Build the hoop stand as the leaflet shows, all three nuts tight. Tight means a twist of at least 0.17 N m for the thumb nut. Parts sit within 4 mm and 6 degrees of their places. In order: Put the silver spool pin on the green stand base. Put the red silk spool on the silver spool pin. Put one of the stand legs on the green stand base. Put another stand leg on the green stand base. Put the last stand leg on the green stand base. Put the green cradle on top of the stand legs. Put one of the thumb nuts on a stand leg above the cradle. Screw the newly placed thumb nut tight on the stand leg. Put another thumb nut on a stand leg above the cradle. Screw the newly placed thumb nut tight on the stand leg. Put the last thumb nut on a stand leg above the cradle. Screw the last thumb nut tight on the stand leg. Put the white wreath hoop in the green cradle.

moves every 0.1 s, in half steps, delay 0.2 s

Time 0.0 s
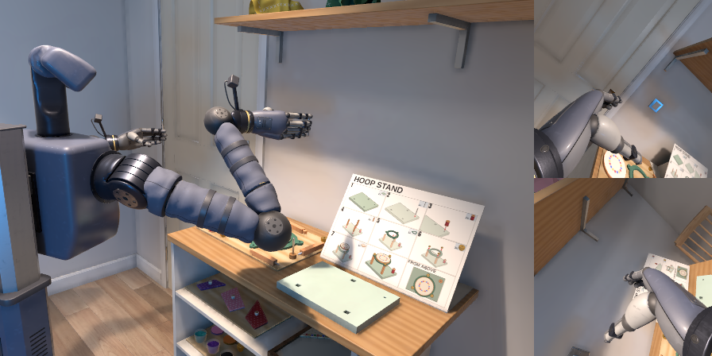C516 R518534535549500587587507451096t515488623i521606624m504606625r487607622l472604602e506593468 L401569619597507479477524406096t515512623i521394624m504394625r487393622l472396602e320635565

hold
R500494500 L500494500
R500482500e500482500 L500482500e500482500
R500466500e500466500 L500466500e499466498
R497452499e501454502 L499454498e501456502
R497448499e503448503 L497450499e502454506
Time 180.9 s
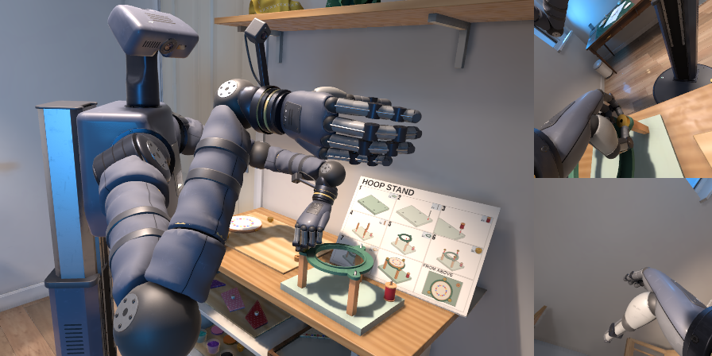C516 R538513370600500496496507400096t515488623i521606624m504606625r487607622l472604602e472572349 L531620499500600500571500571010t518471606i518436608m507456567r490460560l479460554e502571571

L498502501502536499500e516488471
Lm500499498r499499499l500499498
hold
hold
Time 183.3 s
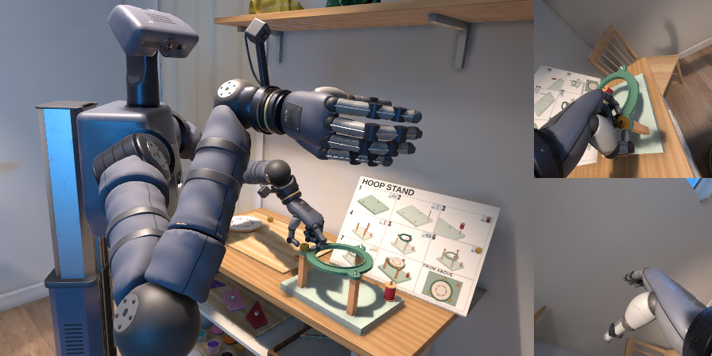C516 R538513370600500496496507400096t515488623i521606624m504606625r487607622l472604602e472572349 L531620500500600500414500551019t517477607i517429608m507456574r490460566l479461559e482588586

L498502501500492500500
L497500499500494500500i500505500
Lt500498500i500505500
L500500500i500505500
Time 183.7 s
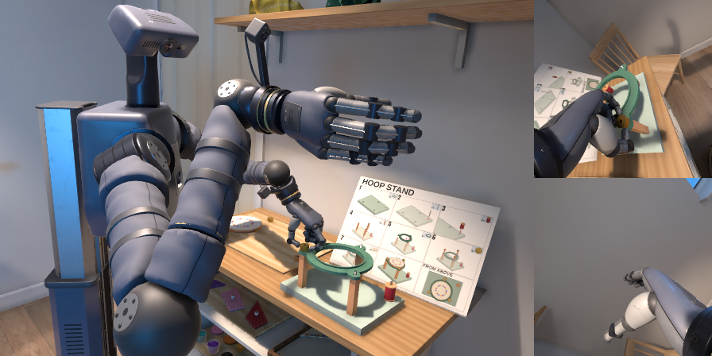C516 R538513370600500496496507400096t515488623i521606624m504606625r487607622l472604602e472572349 L531620500500600500412500548013t518473607i518433608m507456574r490460566l479461559e482589586

Lt499502500i500501500
Lt500499498i501503498m500500499r500500499
Lt500494497i501506496m500500497r500500497l501500497
Lt501492497i502508496
Lm500500497r500500497
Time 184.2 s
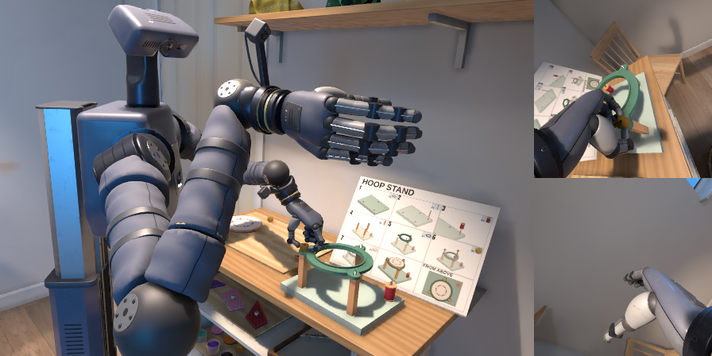C516 R538513370600500496496507400096t515488623i521606624m504606625r487607622l472604602e472572349 L531620500500600500412500548012t517474606i518436608m507456574r490460566l479461559e482589586

L500500500500502500500t501490496i502512495m500500497r500500497l501500497
L500500500500520500500t501483493i503518491m500500497
L500502500500542500500t501482492i503520489m500500497r500500497
L500504500500568500500t501480491i504521488m500500497r500500497l500500498
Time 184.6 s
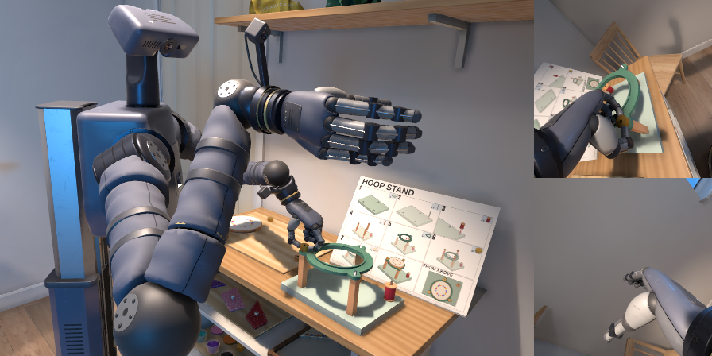C516 R538513370600500496496507400096t515488623i521606624m504606625r487607622l472604602e472572349 L530620500500600500414500550010t518471606i518436608m507456569r490460561l479461555e481588587

L500504500501586502500t501480490m500500497
L500504500499594503500m500500497r500499498l500499498
L500504500499596503500m500500497
L500504500498596501500
